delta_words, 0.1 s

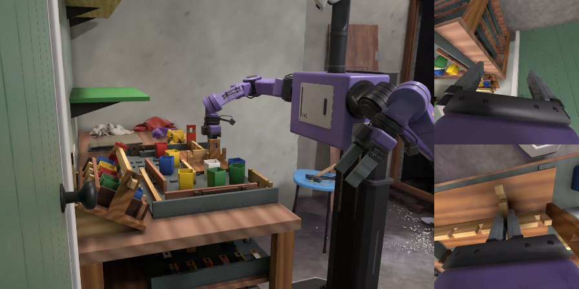R -19 395 1565, -1 100 0, 34 1 -94, 11. L 310 260 837, -57 82 5, -8 0 -100, 94. Base. Camera 470, 0 23 97, 100 -1 0

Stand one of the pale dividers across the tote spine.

R down 9 close 5 L right 0 B500500500
